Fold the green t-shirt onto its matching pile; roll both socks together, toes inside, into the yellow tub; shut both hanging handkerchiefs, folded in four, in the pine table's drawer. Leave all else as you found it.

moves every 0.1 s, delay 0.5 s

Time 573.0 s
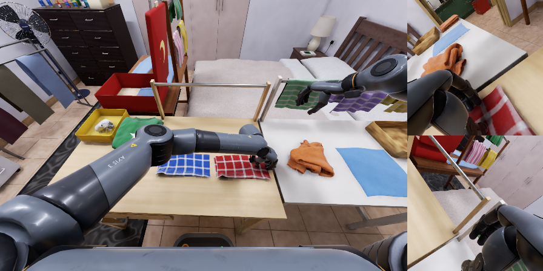C550 R605586366497600508461492592036t517520624i526573625m506573625r485573621e626527255 L573649333500600494400500505029t517476623i526430625m506431624r485430621e470573309 E500550

L498500500t502483492i499511496m500508498r500504500
L498500500t502485493i499512496m500505499r500503500
L498500500t502486494m500504499r500504500
L497500500t503486494i499514496m500504500r500503500
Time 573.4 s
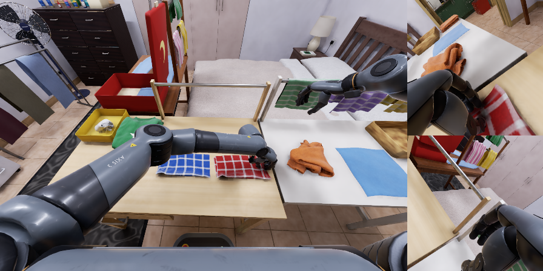C550 R605586366497600508461492592036t517520624i526573625m506573625r485573621e626527255 L572650333500600495400500505011t518463621i525438623m506434623r486436621e470573310 E500550

L497500500r500503500
L497500500t503484493i499515495m500505499r500503500
L498500500m500505498r500503500
L498500500t504481491i499516494m500506498r500503500
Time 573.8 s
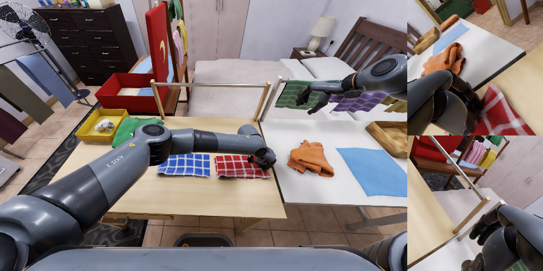C550 R605586366497600508461492592036t517520624i526573625m506573625r485573621e626527255 L572650334500600495400500505000t517454618i525442623m506442621r486440621e469573310 E500550

L497500500t504479490i499517493m500507498
Lt504479489i499518493r500502500
Lt505478488i499518492m500508497r500502500
Lt505478488
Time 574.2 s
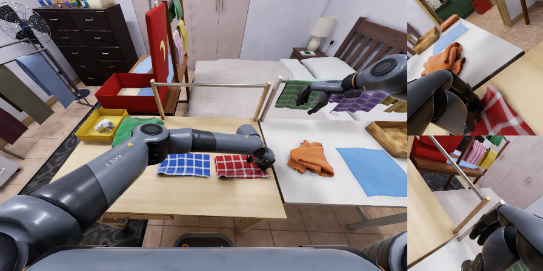C550 R605586366497600508461492592036t517520624i526573625m506573625r485573621e626527255 L570650334500600495400500505000t517454619i524443624m506444623r487444621e467573310 E500550

L499500500t505477488i499518492m500508496
Lr500501500
Lm500509496
Lr500501500
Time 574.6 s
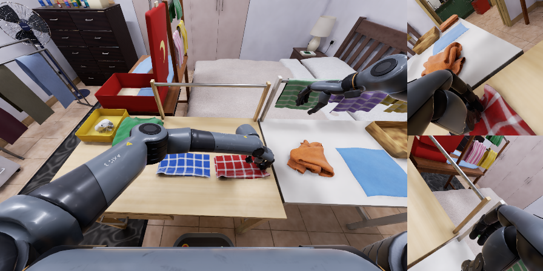C550 R605586366497600508461492592036t517520624i526573625m506573625r485573621e626527255 L570649334500600495400500505000t516454620i524445624m506444623r487447621e466573311 E500550

hold
Li498519491r500501500
hold
Lt505476487
L499500500e500496502
L498495500501499498500
L497489500502499497500
L496485499502500496500
L496482499502500496500
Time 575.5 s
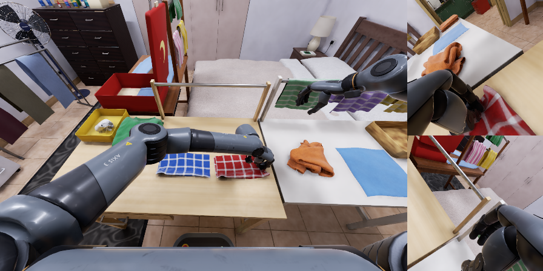C550 R605586366497600508461492592036t517520624i526573625m506573625r485573621e626527255 L569649334500600495400500505000t516454620i524445624m506444624r487450621e466573311 E500550

L496483500502500496500
L497486500502500496500
hold
L500498500
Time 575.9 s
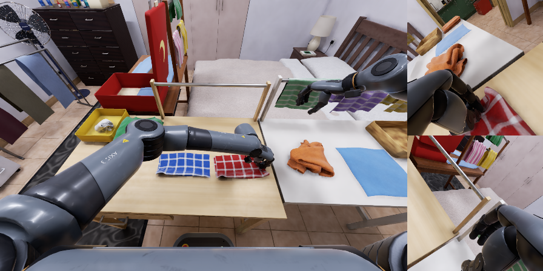C550 R605586366497600508461492592036t517520624i526573625m506573625r485573621e626527255 L569647334502600496400502504000t516453620i524446624m506444624r487450621e463571312 E500550

hold
hold
hold
L496497500500500497500
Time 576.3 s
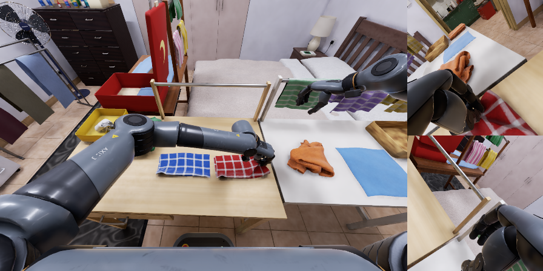C550 R605585366497600508461492592036t517520624i526573625m506573625r485573621e626527255 L567640334508600500400508504000t516453620i524446624m506444624r487450621e457568314 E500550

L492495500500500495500
L489493500500500494500
L488492500499500494500
L489493500499500494500
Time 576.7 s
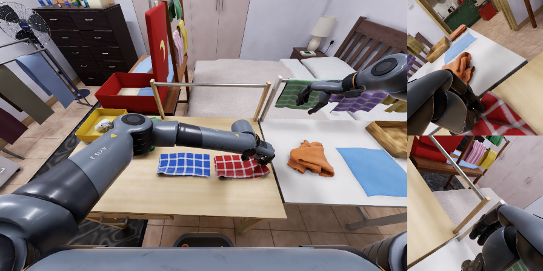C550 R605585366497600508461492592036t517520624i526573625m506573625r485573621e626527255 L567639334509600500400509504000t516453620i524446624m506444624r487450621e457568314 E500550

L491494500500500494500
hold
L498499500
hold
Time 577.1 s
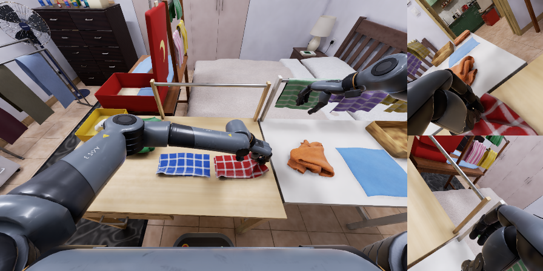C550 R605585366497600508461492592036t517520624i526573625m506573625r485573621e626527255 L564637334516599500401516504000t516453620i524446624m506444624r487450621e451569315 E500550

hold
hold
hold
L504502500500500503500
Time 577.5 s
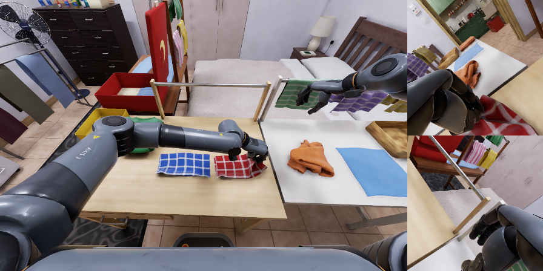C550 R605585366497600508461492592036t517520624i526573625m506573625r485573621e626527255 L562635334522597500403522504000t516453620i524446624m506444624r487450621e444570314 E500550

L508504500500500505500
L511506499500500507500
L513508499500500507500e524494501
L512510499500500507500
L510511500501500506500
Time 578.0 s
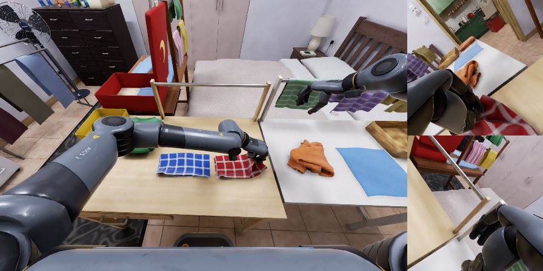C550 R605585366497600508461492592036t517520624i526573625m506573625r485573621e626527255 L561635334522598499403522504000t516453620i524446624m506444624r487450621e444570314 E500550

L507512500500500505500
L505513500499500504500
L503515500498500503500
L503515500498500503500
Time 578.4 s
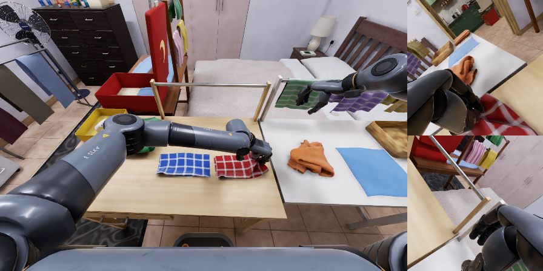C550 R605585366497600508461492592036t517520624i526573625m506573625r485573621e626527255 L566637334513599499401513504000t516453620i524446624m506444624r487450621e453568315 E500550

L502512501498500503500
L502509501498500503500
L501505500499500503500
L501502499500500502500t505477488i499518492
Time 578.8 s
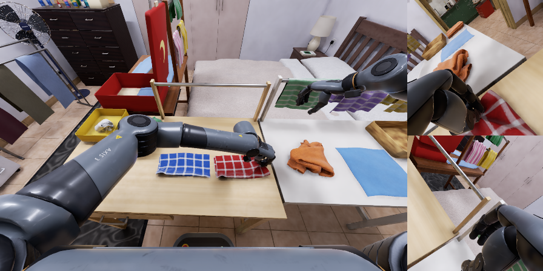C550 R605585366497600508461492592036t517520624i526573625m506573625r485573621e626527255 L569643334505600498400505504000t516453620i524446624m506444624r487450621e461569313 E500550

L501501500t504484492i499513494m500507497r500498500
L502500500500500501500t502500499i500503498m500501499r499494500
L503500500t501512503i501494500m500496500r499492500
L503501500i500496501m500497501
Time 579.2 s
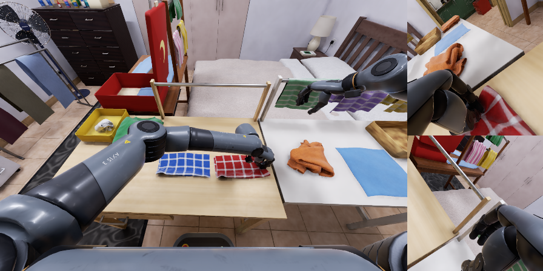C550 R605586366497600508461492592036t517520624i526573625m506573625r485573621e626527255 L569648334501600495400501504000t516453620i524446624m506444624r487450621e466572311 E500550

L503500500t501517503i501491501m500492501r499492500
L503500500t500507501i500496500m500495501r500496500
L503500500t500507500i501492500m500491501r499494500
L503500499t500501500i500497500m500494501r500497500
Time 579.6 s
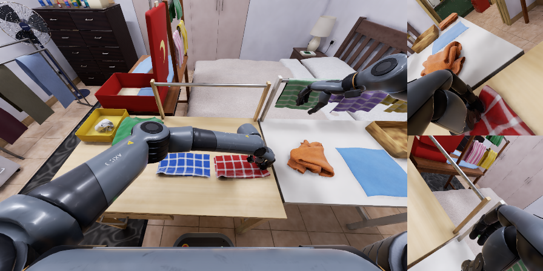C550 R605585366497600508461492592036t517520624i526573625m506573625r485573621e626527255 L570649334498600494400498504000t516454620i524446624m506444624r487447621e468572311 E500550

L503500500t500505500i500495500m500491501r499494500
L503501500t500503500i500498500r500497500
L502501500t500505500i500495500m500490500r500495500
L502500500t500503500i500498500m500493500r500497500
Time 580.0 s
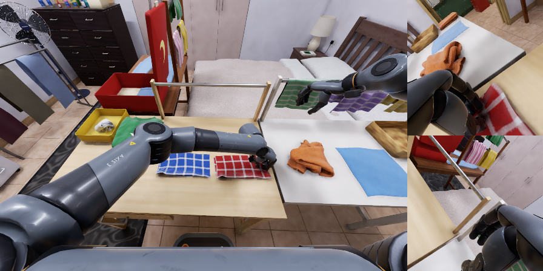C550 R605585366497600508461492592036t517520624i526573625m506573625r485573621e626527255 L572649334497600494400498504015t517470624i525438624m506439624r486438621e470572310 E500550

L502495500t500503500i500497500m500493501r500497500
L501490500500500499500t500502500m500495501r500498500
L500487500m500501500
L499486500500500498500t500502500i500498500m500503500r500498500
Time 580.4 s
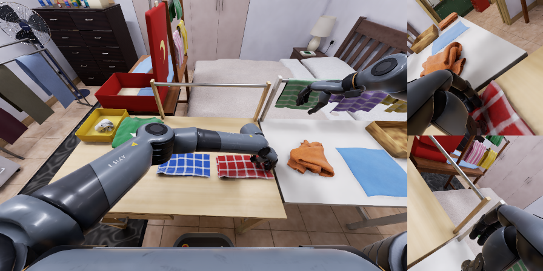C550 R605585366497600508461492592036t517520624i526573625m506573625r485573621e626527255 L573649333498600494400498504025t517473623i525433624m506432624r486433621e471572310 E500550

L499481499m500504500e492488506
L497477500t500503500i500497500m500501500r500497500
L497475500i500498500r500498500
L497476500
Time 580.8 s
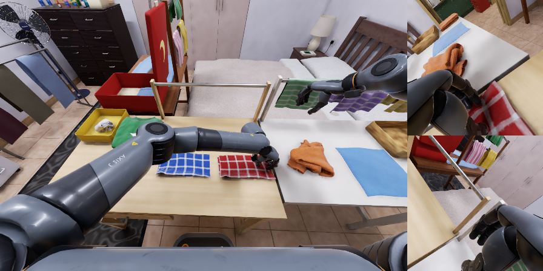C550 R605586366497600508461492592036t517520624i526573625m506573625r485573621e626527255 L574647333498600494400498505034t517477623i526429624m506423625r485429621e471571310 E500550

L498485500
hold
hold
L500500500
